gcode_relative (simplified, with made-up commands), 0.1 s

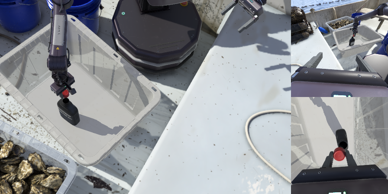R 358 -601 272, 0 0 -100, 52 -85 0, 38. L 409 151 704, 26 -82 -51, -96 -21 -16, 110. Camera 1191 -571 1857, -40 20 -89, 28 96 9

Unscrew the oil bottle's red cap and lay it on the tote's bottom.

T1 G91 G1 X-19.2 Y1.8 Z-1.2 A0.0 B0.0 C0.0 S28.2
T2 G91 G1 X-0.3 Y0.2 Z0.1
